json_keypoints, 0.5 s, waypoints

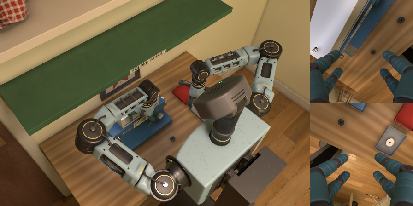R 321 -216 263, -6 -2 -100, 45 -89 -1, 45, tips 18 -31 131, 19 31 131, -19 30 131, -19 -30 131. L 411 47 278, 12 10 -99, -81 -56 -16, 72, tips 19 44 131, 19 -44 131, -19 -44 131, -19 44 131. Base. Camera -141 444 1349, 44 -38 -81, -65 -76 0
{"right": {"points": [328.4, -213.6, 382.3, 306.4, -187.3, 262.8, 335.9, -245.2, 262.3], "thumb": [18.1, -30.6, 131.0], "index": [18.6, 30.5, 130.9], "middle": [-18.6, 30.0, 131.0], "ring": [-18.6, -30.0, 131.3]}, "left": {"points": [395.8, 35.4, 396.7, 373.1, 21.1, 271.0, 448.4, 72.7, 285.5], "thumb": [18.8, 44.4, 131.0], "index": [18.6, -44.1, 131.3], "middle": [-18.6, -43.8, 131.1], "ring": [-18.6, 43.7, 131.1]}, "base": [0.0, 0.0, 0.000]}

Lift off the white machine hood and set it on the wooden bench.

{"right": {"points": [325.0, -235.2, 416.2, 313.5, -203.4, 296.6, 317.2, -267.8, 296.5], "thumb": [18.1, -30.5, 131.0], "index": [18.6, 30.2, 130.9], "middle": [-18.6, 29.4, 131.2], "ring": [-18.6, -29.4, 130.5]}, "left": {"points": [484.2, 0.4, 400.6, 458.2, 1.2, 274.6, 549.7, 1.2, 289.9], "thumb": [18.8, 44.3, 131.0], "index": [18.6, -44.9, 130.9], "middle": [-18.6, -43.1, 130.8], "ring": [-18.6, 44.0, 131.1]}, "base": [0.0, 0.1, 0.000]}
